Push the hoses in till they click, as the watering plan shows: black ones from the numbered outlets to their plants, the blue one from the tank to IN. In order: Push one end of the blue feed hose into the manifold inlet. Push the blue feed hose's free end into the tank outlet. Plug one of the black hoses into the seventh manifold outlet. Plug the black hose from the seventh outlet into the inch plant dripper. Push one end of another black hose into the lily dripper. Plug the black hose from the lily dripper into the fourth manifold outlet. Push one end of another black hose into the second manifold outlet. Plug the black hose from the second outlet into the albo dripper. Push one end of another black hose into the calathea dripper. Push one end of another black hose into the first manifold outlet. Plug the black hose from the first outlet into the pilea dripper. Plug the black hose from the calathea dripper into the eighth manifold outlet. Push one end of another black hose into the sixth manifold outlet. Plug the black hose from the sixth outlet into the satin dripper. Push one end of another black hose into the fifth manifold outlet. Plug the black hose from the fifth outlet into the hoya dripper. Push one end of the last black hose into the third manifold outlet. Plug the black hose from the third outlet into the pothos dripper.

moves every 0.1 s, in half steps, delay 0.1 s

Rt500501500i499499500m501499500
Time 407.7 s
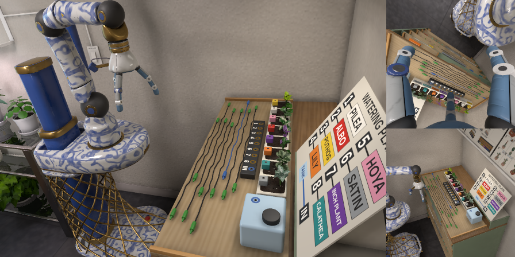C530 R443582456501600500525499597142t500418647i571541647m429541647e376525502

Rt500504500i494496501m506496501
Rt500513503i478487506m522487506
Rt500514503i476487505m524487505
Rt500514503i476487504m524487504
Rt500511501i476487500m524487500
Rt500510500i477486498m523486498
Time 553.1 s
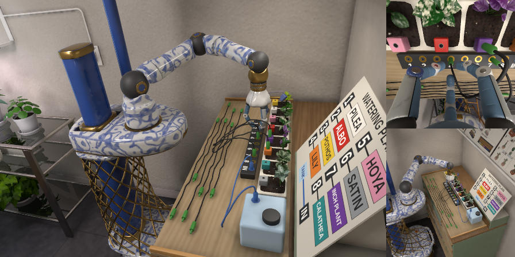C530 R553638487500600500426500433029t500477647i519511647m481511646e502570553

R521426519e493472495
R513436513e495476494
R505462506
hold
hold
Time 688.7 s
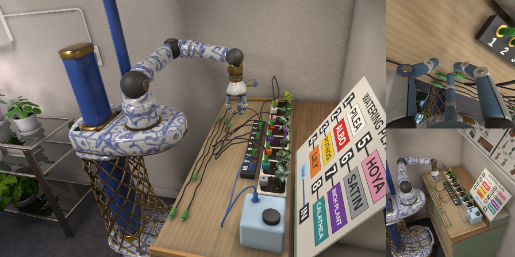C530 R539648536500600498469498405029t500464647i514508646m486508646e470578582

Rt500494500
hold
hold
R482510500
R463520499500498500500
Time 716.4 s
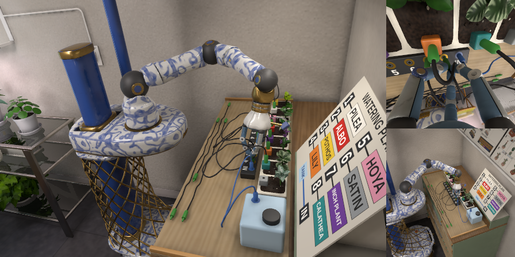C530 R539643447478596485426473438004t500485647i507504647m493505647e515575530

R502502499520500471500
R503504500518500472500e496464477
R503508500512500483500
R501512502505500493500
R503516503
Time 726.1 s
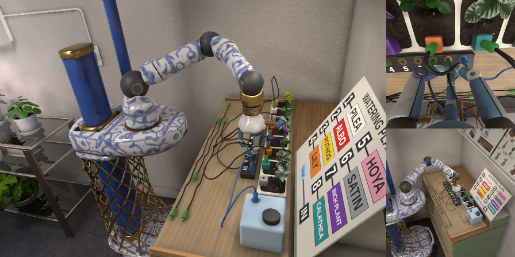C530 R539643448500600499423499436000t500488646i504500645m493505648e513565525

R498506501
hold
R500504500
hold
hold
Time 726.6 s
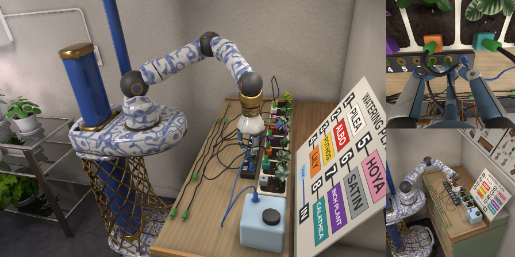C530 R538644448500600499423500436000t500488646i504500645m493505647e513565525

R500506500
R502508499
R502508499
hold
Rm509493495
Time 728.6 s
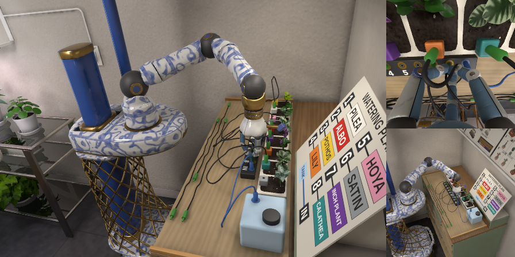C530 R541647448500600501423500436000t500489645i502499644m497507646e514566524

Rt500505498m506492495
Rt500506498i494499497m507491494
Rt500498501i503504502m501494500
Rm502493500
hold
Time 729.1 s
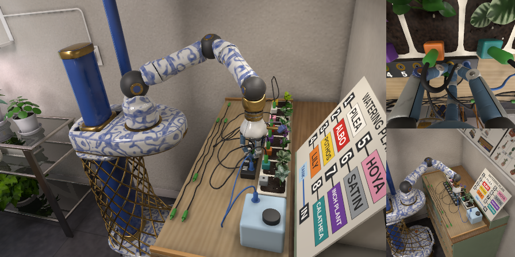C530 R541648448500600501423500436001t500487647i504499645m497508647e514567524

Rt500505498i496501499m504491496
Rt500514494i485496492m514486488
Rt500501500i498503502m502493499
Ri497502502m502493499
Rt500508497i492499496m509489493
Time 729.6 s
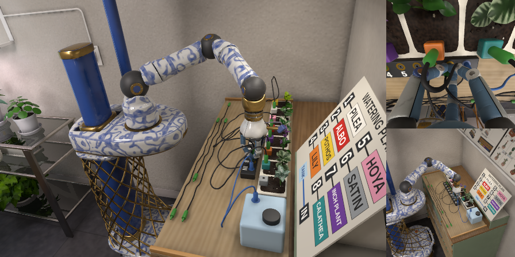C530 R540648448500600501423500436001t500487647i505498646m498508648e514567524

Rt500518491i481493487m520482483
Rt500524486i474489478m527478474
hold
Rm524479476
Rt500521487i475491481m520480479
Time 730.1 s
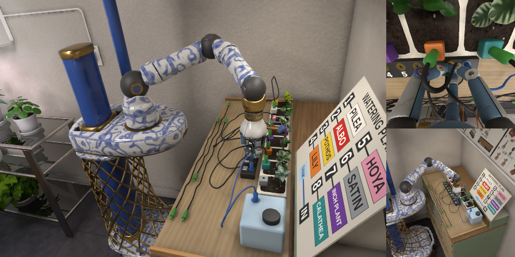C530 R541648448500600501423500436000t500488647i504497645m505506645e514567524

Rt500515492i482495489m512484488
Rt500511495i488498494m507487493
R499500498
R499500496
R502502493i487498493
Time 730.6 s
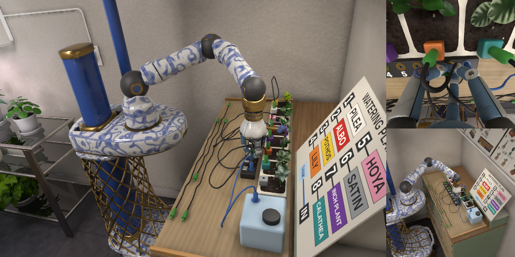C530 R540648448500600501423500436001t500487647i504497645m504508646e514567524

R502504493
R501506494
Rt500513493i486497492m509485490
Rt500512494i487498493m508485491
hold
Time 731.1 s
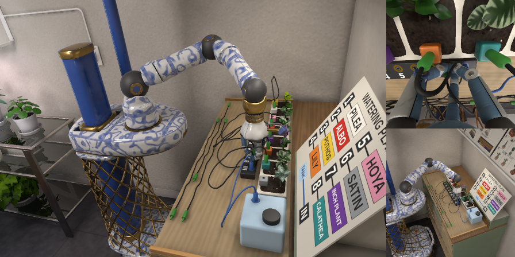C530 R541649447500600501423500436001t500487647i504497645m504508646e515568522

hold
hold
hold
hold
hold
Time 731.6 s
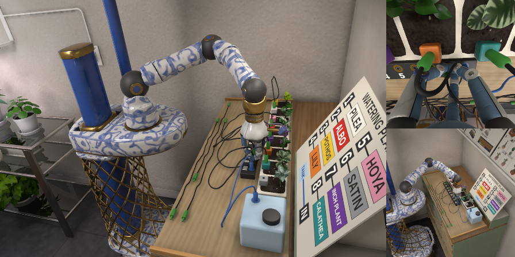C530 R541649447500600501423500436001t500487647i504497645m503508646e515568522

R500500497
R502496496
R502488496
R502482496
R502478499t500514493i485497491m511484489
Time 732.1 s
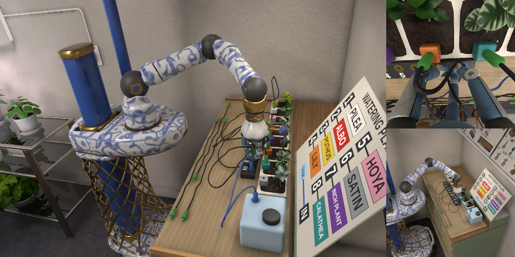C530 R541647446500600501423500436001t500487647i504497645m503508646e515567522

R500478500t500516492i482495489m513482487e498496504
R500486500t500518490i480494486m516481484
Rt500520489i478493484m518480482
Rt500522487i476491481m520478479
Rt500523486i475491480m521478478
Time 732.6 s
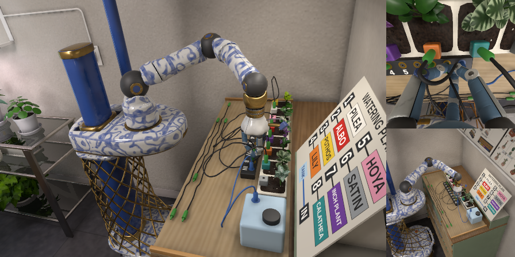C530 R541644446500600501423500436001t500488647i503497645m504508646e514566522

R500498500i476490481m522482478
Rt500516490i484494487m515487485
Rt500502496i501504497m496497496
Rt500491499i515513502m480504501
Rt500489500i517514503m475506502
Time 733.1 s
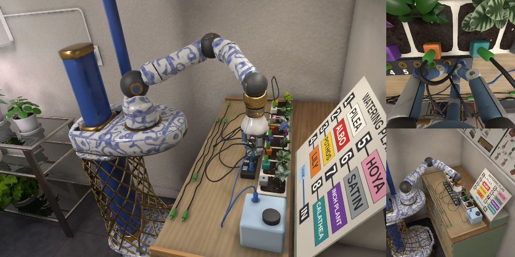C530 R541643446500600501423500436003t500487646i503498642m504511644e514566522

Rm476506502
Rm486500501
Ri505503502m495497501
hold
Ri503502501
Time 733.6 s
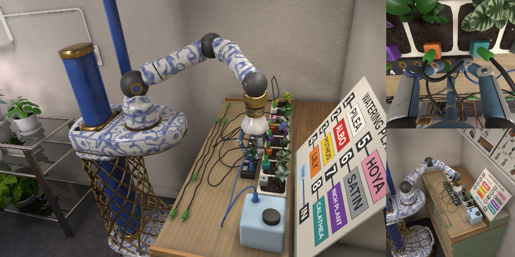C530 R541643446500600501423500436030t500477646i519511646m479513646e514566522

hold
Ri502501500
hold
hold
hold
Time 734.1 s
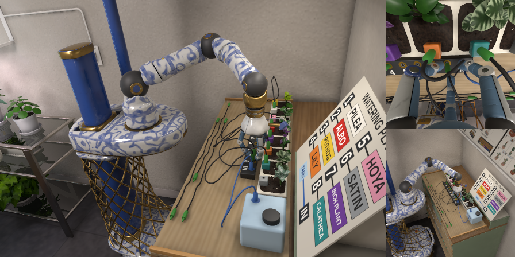C530 R541643446500600501423500436030t500477646i520512647m480511647e514566522

hold
hold
hold
hold
hold
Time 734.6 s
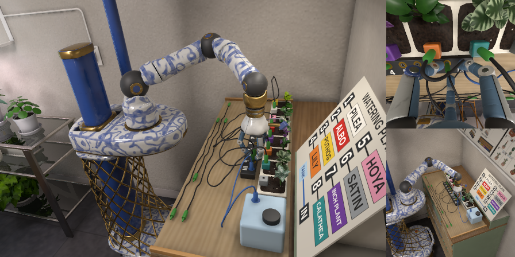C530 R541643446500600501423500436030t500477646i520512647m480511647e514566522

hold
Ri500500501
hold
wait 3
R498500504i500500499
R496500508
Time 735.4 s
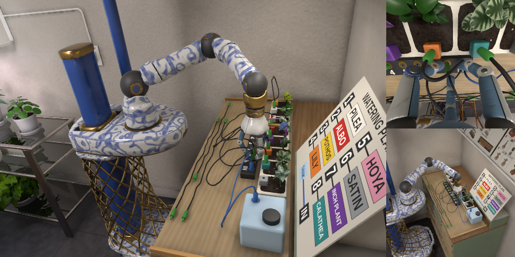C530 R541643446500600501423500436030t500477646i520511647m480511647e514566522

R495500509
R495500509
hold
hold
hold
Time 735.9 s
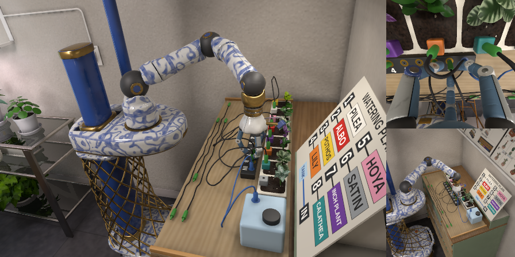C530 R540643448500600501423500436030t500477646i519511646m480511647e514565524

Rt500504500i497498500m505497500
hold
Ri497498501
Rt500504500i496498500m505497499
Rt500504500i496498500m505497500
Ri495497500
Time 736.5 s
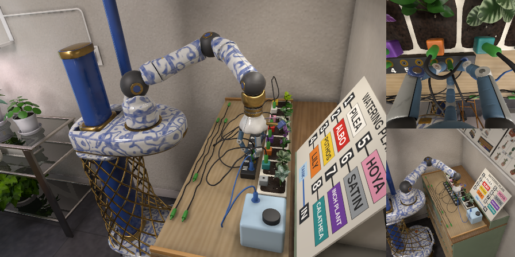C530 R540643448500600501423500436019t500482646i516509647m486508646e514565524

Rt500504500i496497500m504498500
Rt500504501i496497500m505497500
Ri495497500m505497500
Rt500504500i495497500m505497500
Rt500506500i495497500m505497500
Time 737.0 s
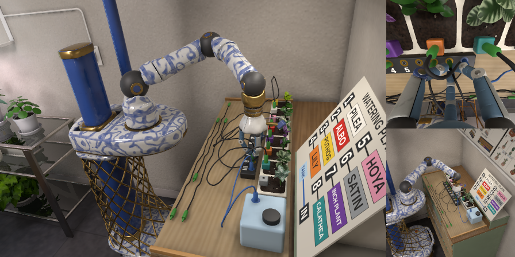C530 R540643448500600501423500436006t500488647i510506647m492505647e514565524

Ri494497499m502499499
Rt500505500i493497499
Rt500507499i497499498
Rt500507499
Rt500503498i496497498m504499498
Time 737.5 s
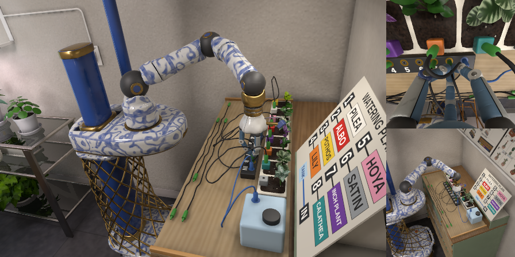C530 R540643448500600501423500436002t500493648i508506648m491505648e514565524

Rt500507496i489492494m511493494
hold
R503502503
R504502505
R504504505
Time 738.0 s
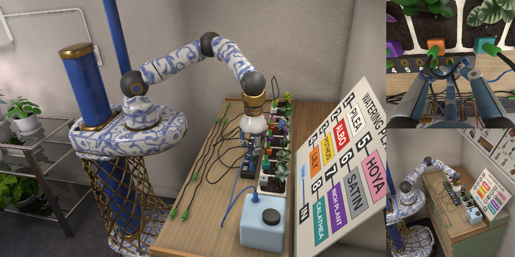C530 R540643448500600501423500436000t500493648i506504647m491505648e514565524

R503506503
R503508503
R501512502
R500516500
R500518500
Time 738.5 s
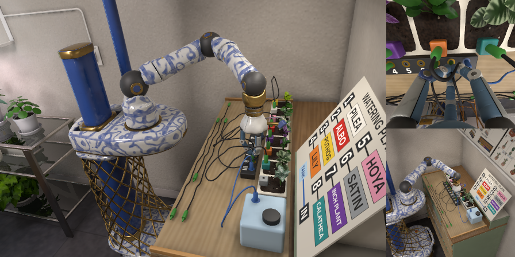C530 R541644449500600501423500436000t500493647i506504647m491505648e514565525

R500520500
R500520500i490494495
hold
hold
R503516500
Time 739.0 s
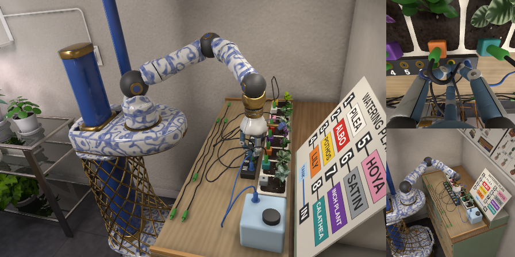C530 R541645449500600500423500436000t500494647i506504647m491505648e514566525

R503518500
hold
hold
R501510502
R501502502
R501498502
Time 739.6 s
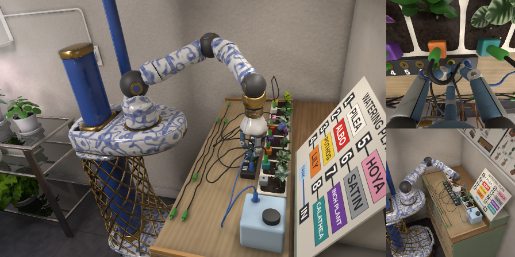C530 R541645449500600500423500436000t500494647i506504647m491505648e514566524

R503496500
hold
Rt500508496i490494494
R500500500t500509495i489493493m512493493
Ri488493493m513492493
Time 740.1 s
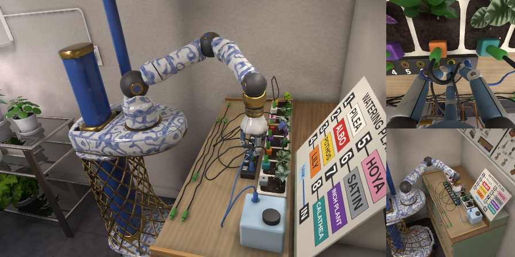C530 R541645449500600501423500436000t500493648i506504648m491505648e514565524

Rt500510494i487493492m514492492
Rt500506496i491495494m511494494
Rt500498498i500500497m502499497
Rt500491499i508505499m495503498
Rt500489500i509506500m493504499
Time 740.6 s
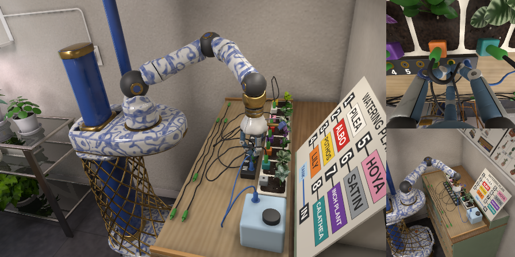C530 R541645449500600501423500436001t500492646i507504647m491505647e514565524

R500500500i509505500m493504500
Ri505503500m496503500
R500500500t500499500i502501500m499501500
R501482502t500495500i505503500m496503500
R501458502t500489499i510505500m491505500e494486505
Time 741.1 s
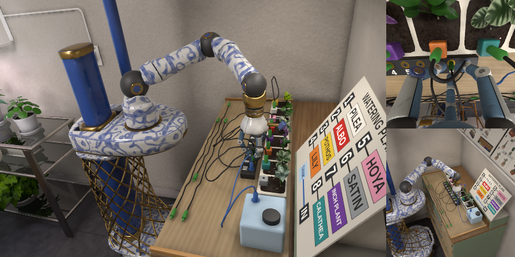C530 R541645449500600501423500436020t500482647i515509646m484509646e514565524

R509434508t500487500i513507500m488506500e489478509
R521422519m491505500e485470510
R524422519e485470507
R517432514i503501500e488474505
R509456508500500500500
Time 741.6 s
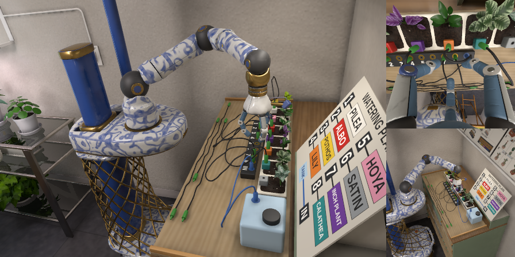C530 R545626452500600500423500436047t500469647i528517647m473515646e511559526

Ri500499500
R500496500i499499500
hold
R500500500
Rt500486500i493496501m506496501
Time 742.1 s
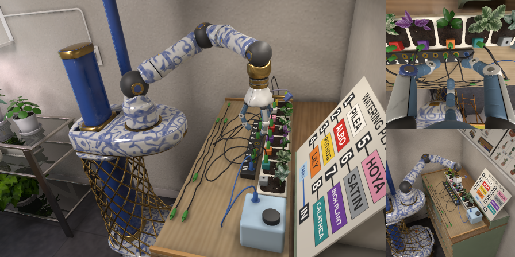C530 R546622452500600500423500436047t500469647i528516646m473516646e510557527

Ri494497502m506497502
Rt500489500i494497502
Ri493496500m507496500
Ri491495499m509495499
Ri492495498m508495498
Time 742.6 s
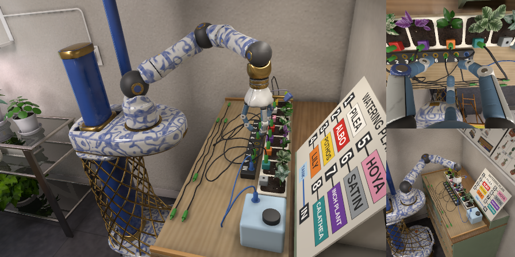C530 R546622453500600500423500436045t500456647i520512648m480512648e510557527

hold
hold
hold
hold
R498480507500498500500
R494460521500496500500
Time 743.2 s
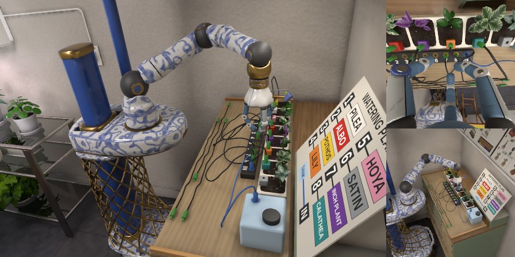C530 R546622453500600500423500436035t500456647i514508647m486508646e510557527

R487454544500492500500
R481460565500486500500
R476474590500482500500e455480577
R472488607500478500500e446490592
R468496615500476503500
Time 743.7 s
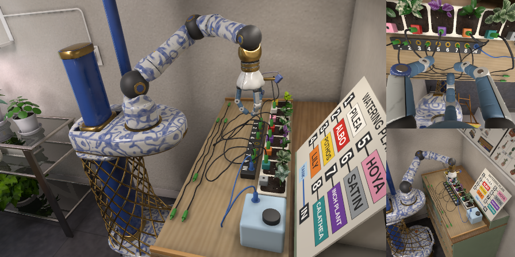C530 R541613469501600500431500428034t500455647i514508647m486508646e501550539

R465498620500476503500
R466500622500476503500
R466502622500476503500e416502580
R467512616501476502500e418512574
R470528614501476502500
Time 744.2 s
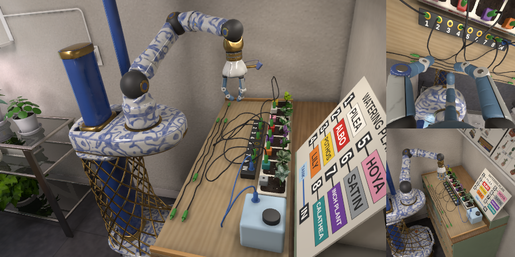C530 R532613501500600499449499414034t500455647i514508647m486508646e481548562

R474558597500480503500
R478584580501484502500
R481596565501486502500e465542539
R485594557500488500500e474548535
R487582547500490500500
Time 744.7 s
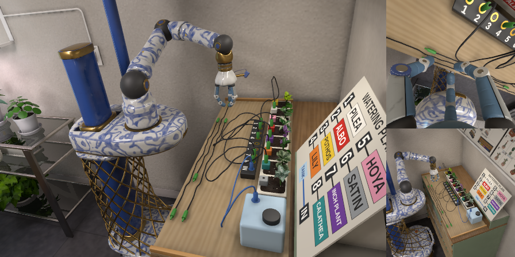C530 R526632524499600498464498407034t500455647i514508647m486508646e464556577

R489570540502490499500
R492554530502492499500
R492540522500496500500
R496522514
hold
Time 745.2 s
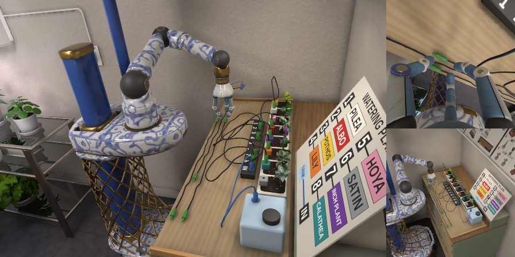C530 R523648533499600498470498405034t500455647i514508647m486508646e460564582

hold
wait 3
R502498499
hold
hold
hold
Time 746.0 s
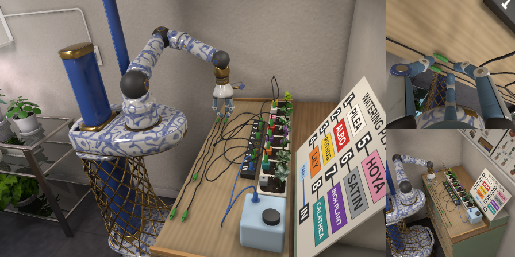C530 R524648533499600498470498405034t500455647i514508647m486508646e460564582

R497514500500498500500e503514503
R497530500
R497534500500498500500
R498530501
R500524500
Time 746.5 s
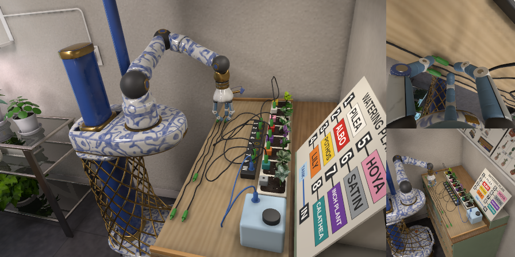C530 R523654533499600498471498404034t500455647i514508647m486508646e461567583

R500518500
R499510498
hold
Rt500499499
hold
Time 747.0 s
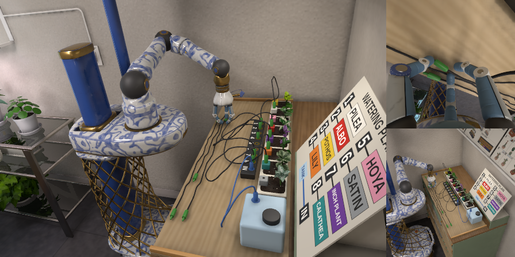C530 R523657533499600498471498404035t500455647i514508647m486508646e462569583

Ri496498500m504498500
Rt500500499
Rt500501500i496498500m504498500
Rt500502501i497498500m503498500
Rt500503502m502499500
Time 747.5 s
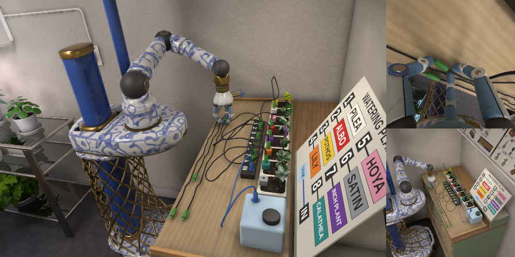C530 R523657533499600498471498404030t500455646i510506647m490506647e462569583

Rt500503502
R500500500
hold
Rt500500499
Rt500499498
Rt500497498
